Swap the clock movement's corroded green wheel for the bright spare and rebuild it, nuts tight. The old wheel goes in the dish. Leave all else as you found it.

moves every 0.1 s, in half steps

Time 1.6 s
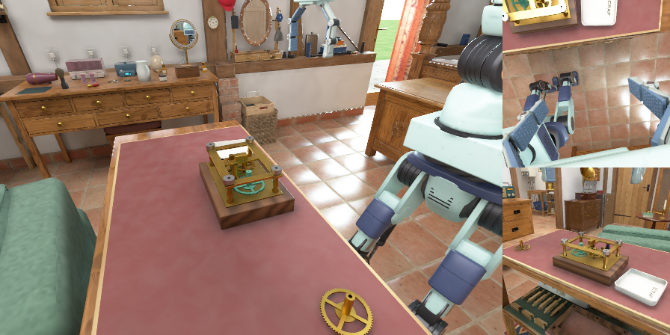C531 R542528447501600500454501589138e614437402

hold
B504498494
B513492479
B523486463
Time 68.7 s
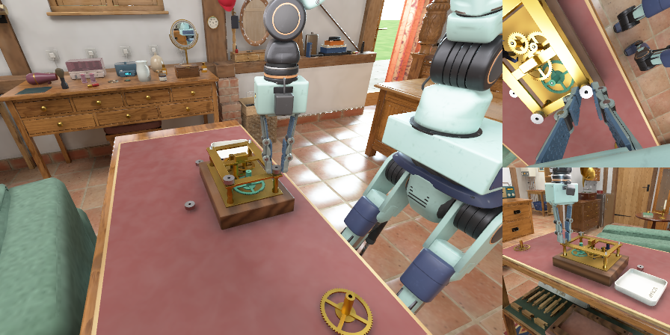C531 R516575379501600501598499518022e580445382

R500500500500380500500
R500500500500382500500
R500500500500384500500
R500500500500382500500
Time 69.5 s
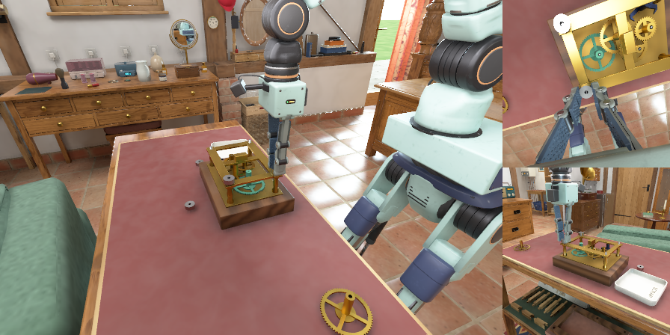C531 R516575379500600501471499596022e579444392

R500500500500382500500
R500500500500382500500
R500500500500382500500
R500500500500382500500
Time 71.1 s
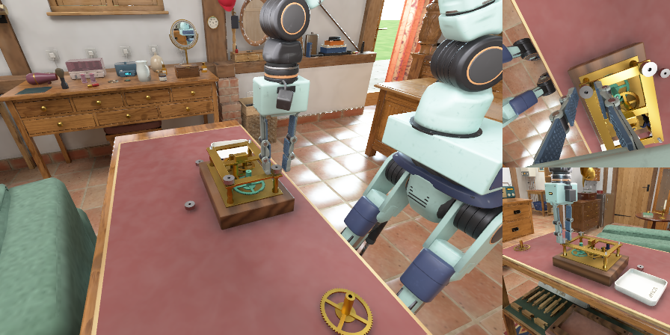C531 R516575379501600500401501486033e577445399

R500498500500618500500
R500498500500618500500
R500500500501618502500
R500502500501618502500
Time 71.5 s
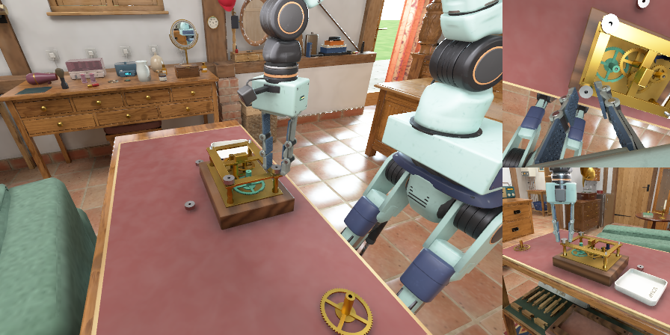C531 R516574379501600501427500568033e578444394

R500500500500620500500
R500500500500618500500
R500500500500616500500
R500500500500618500500
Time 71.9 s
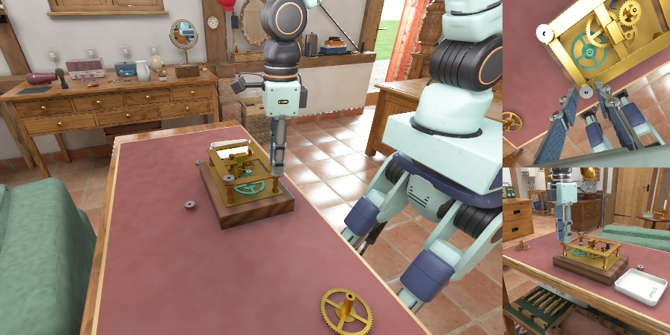C531 R516574379501600501508499600033e579444389

R500500500501618502500
R500500500501618502500
R500500500498618501500
R500500500498618501500
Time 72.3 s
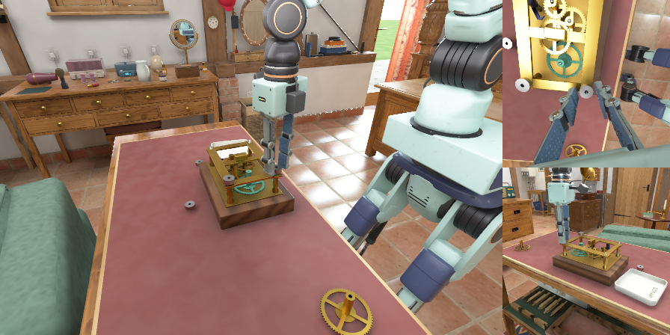C531 R515574379501600500582499557033e580445384

R500500500500620500500
R500500500500618500500
R500502500500618500500
R500502500500612500500
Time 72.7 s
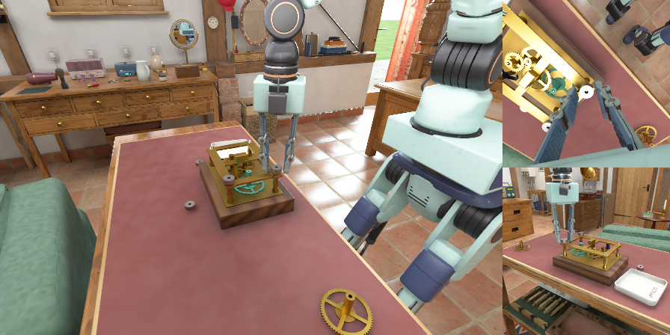C531 R515574379501600500596499471033e581446379

R500500500502592499500
R500500500502564499481
R500500500500538500500
R500500500500518500500
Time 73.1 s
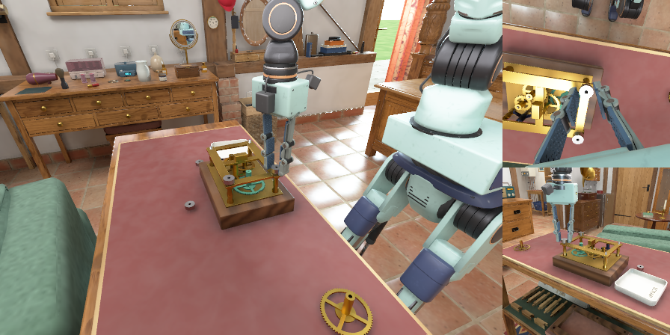C531 R515574379501600501568500427025e581447375

hold
hold
hold
hold
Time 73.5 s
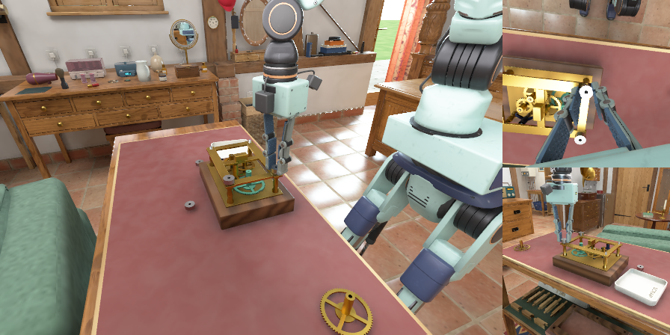C531 R515574379501600501566500425022e581447374

R500500500500454500500
R500500500500410500500
R500500500500392500500
R500500500500392500500
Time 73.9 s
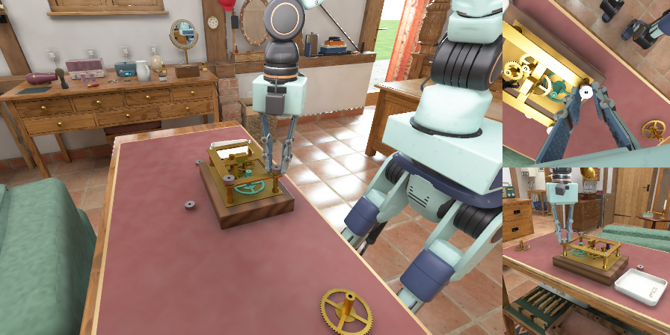C531 R515574379501600501596500470022e581446378

R500498500500394500500
R500498500499392498500
R500498500499392498500
R500498500500390500500
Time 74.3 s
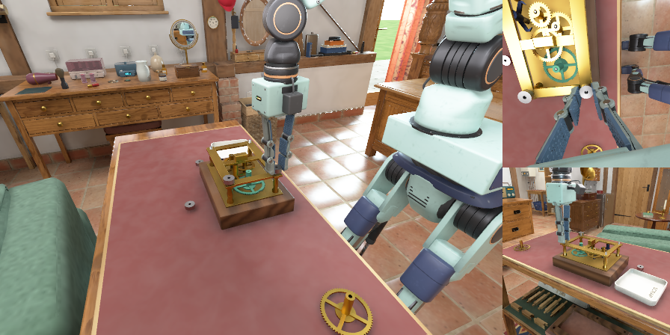C531 R516575379501600501581499558022e580445384

R500498500500392500500
R500498500499392498500
R500498500499392498500
R500498500500392500500
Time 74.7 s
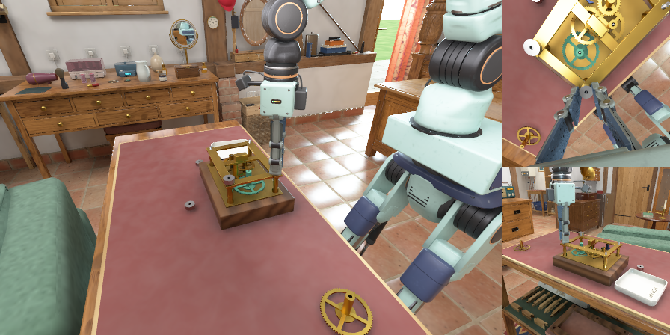C531 R516575379501600501514499599022e579444388

R500498500500392500500
R500498500500390500500
R500498500500392500500
R500498500502392499500
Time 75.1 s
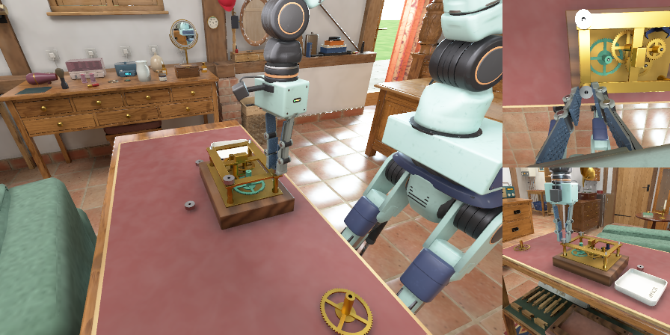C531 R516574379500600500437500578022e579444393

R500498500502390499500
R500498500500390500500
R500498500500392500500
R500500500502394499500
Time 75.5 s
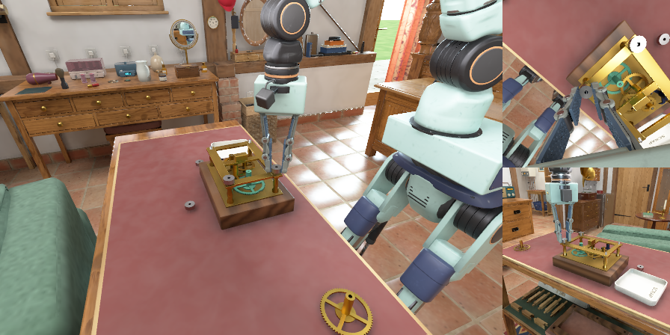C531 R516574379500600501400500506022e578444397

R500500500501392497500
R500500500499392498500
R500500500499392498500
R500498500500390500500
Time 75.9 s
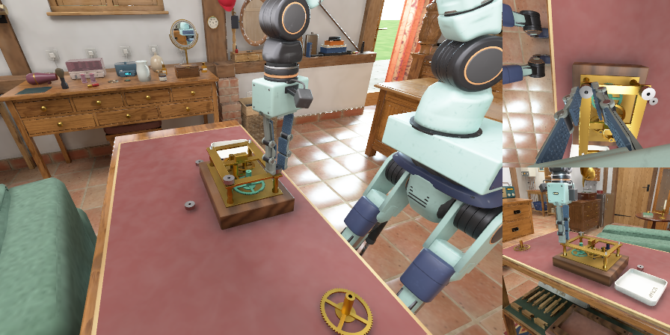C531 R516574379501600501428501431022e576445402

R500498500500390500500
R502496499501396497500
R500498500501434497500
R500498500500476500500
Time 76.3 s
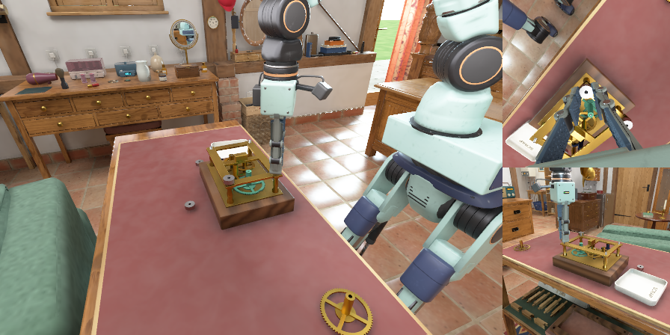C531 R516574379501600501480501402022e575446406

hold
hold
R500490500
R497478497500504500500
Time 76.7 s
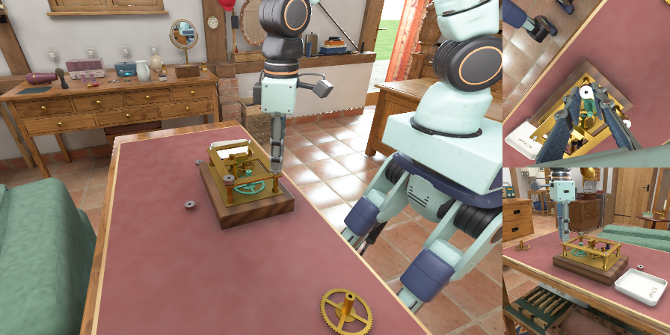C531 R516573379501600501480501402022e576445406

R482476484500522500500
R462480469500548500500
R437490449500578500500
R419496434498602501500
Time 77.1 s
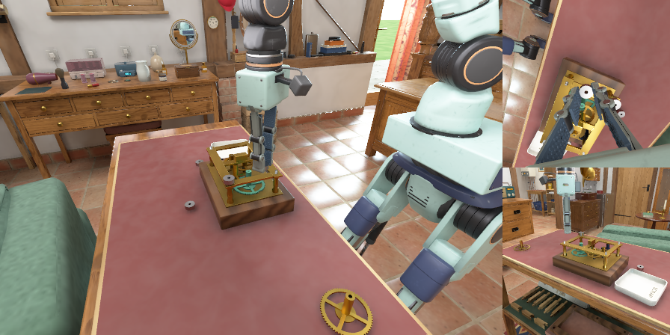C531 R508569372501600501447501415022e572447402

R410500424499612503500
R408502423499616503500
R411508426501614502500
R416520431499614503500
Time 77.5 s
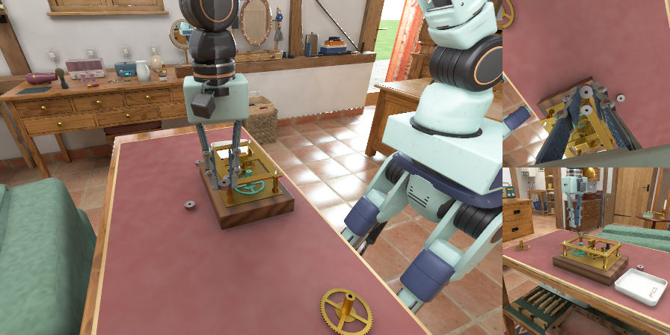C531 R486570354502600501400502494022e558459389

R433544445499616503500
R455568464499616503500
R477582484499614503500
R493588494499608503500
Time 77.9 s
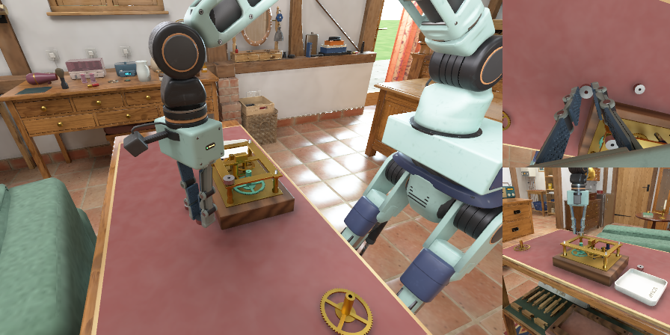C531 R477585347502600501431501572022e549472376

R500584500499582503500
R501572502501552502500
R499546503500526500500
R500524500
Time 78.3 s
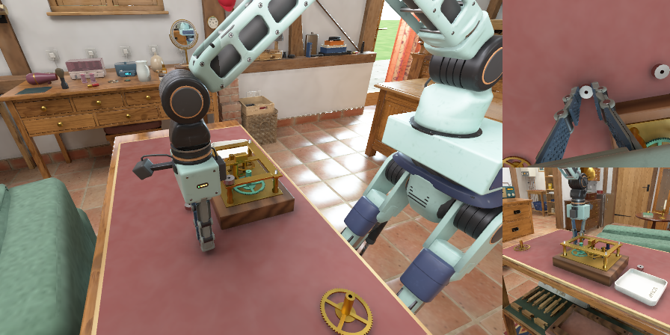C531 R478598347501600501459500591022e546479371

hold
R500502500
hold
hold
R500500500501500502511
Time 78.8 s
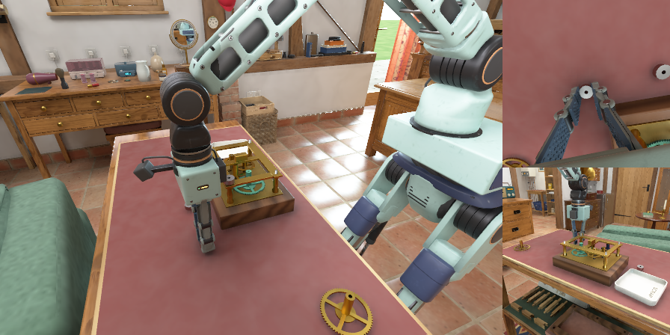C531 R478599347501600501459500591022e546479371

hold
hold
hold
R500496500
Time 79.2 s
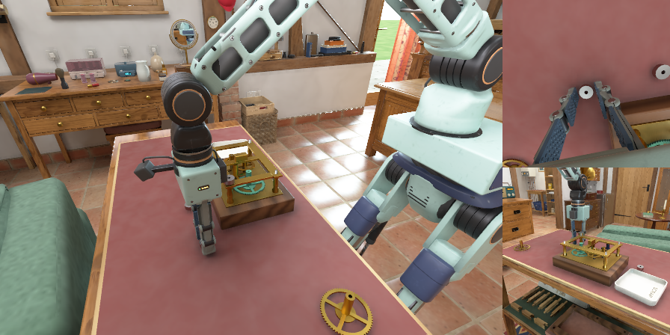C531 R478599347500600501459499591033e546479371

R500486500
R500466500500504500500
R501440502500510500500
R505418506500534500500
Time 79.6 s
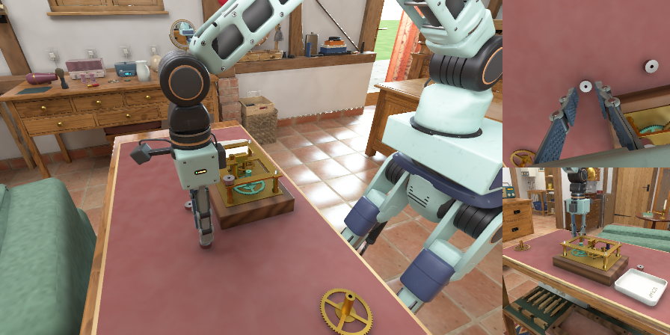C531 R478592347500600501462499593033e548475372

R508410514500572500500
R520414535499600498500
R534420566499610498500
R544440581500614500500
